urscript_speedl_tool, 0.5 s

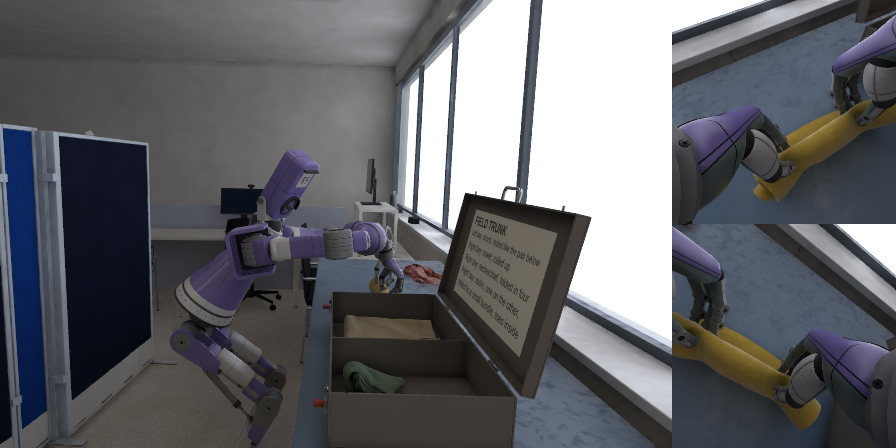R 205 464 1655, -35 94 2, 94 34 2, 16, tips 17 32 123, 21 63 125, 4 64 125, -13 60 121. L 198 465 1793, -33 90 -28, -94 -31 11, 13, tips 16 -33 124, 21 -61 125, 4 -62 125, -13 -58 122. Base. Camera 543, 0 12 99, 100 -3 0

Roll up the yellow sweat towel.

speedl(in_tool([-0.001, -0.001, 0.022, 0.08, 0.00, 0.00]), a=5) # right
rq_move(251) # right
set_thumb([0.000, 0.000, 0.000]) # right
set_index([0.000, 0.000, 0.000]) # right
set_middle([0.000, 0.000, 0.000]) # right
set_ring([0.000, 0.000, 0.000]) # right
speedl(in_tool([-0.006, 0.000, 0.018, -0.06, 0.01, -0.02]), a=5) # left
rq_move(255) # left
set_thumb([0.000, 0.000, 0.000]) # left
set_index([0.000, 0.000, 0.000]) # left
set_middle([0.000, 0.000, 0.000]) # left
set_ring([0.000, 0.000, 0.000]) # left
set_base([0.000, 0.000, 0.000])
